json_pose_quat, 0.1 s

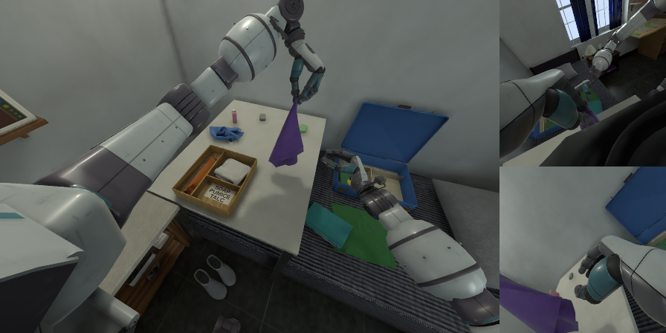R 768 -95 178, 28 95 -11, 96 -28 0, 28, tips 22 34 153, 30 82 154, 6 83 154. L 773 79 404, -26 3 -97, 12 99 0, 0, tips 21 -47 154, 31 -63 155, 7 -61 154. Base. Head 22 49. Camera 173 29 689, 61 25 -75, 37 -93 0
{"right": {"position": [0.768, -0.095, 0.178], "rotation": [0.399, -0.596, -0.449, -0.533], "gripper": 0.028, "thumb": [0.022, 0.034, 0.153], "index": [0.030, 0.082, 0.154], "middle": [0.006, 0.083, 0.154]}, "left": {"position": [0.773, 0.079, 0.404], "rotation": [0.131, -0.058, -0.990, -0.008], "gripper": 0.000, "thumb": [0.021, -0.047, 0.154], "index": [0.031, -0.063, 0.155], "middle": [0.007, -0.061, 0.154]}, "base": [0.000, 0.000, 0.000], "head": [0.383, 0.849]}

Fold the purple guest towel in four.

{"right": {"position": [0.765, -0.097, 0.180], "rotation": [0.436, -0.563, -0.489, -0.504], "gripper": 0.024, "thumb": [0.022, 0.039, 0.152], "index": [0.030, 0.079, 0.153], "middle": [0.006, 0.081, 0.153]}, "left": {"position": [0.765, 0.077, 0.406], "rotation": [0.131, -0.092, -0.987, -0.013], "thumb": [0.025, -0.077, 0.141], "index": [0.028, -0.041, 0.145], "middle": [0.007, -0.053, 0.149]}}
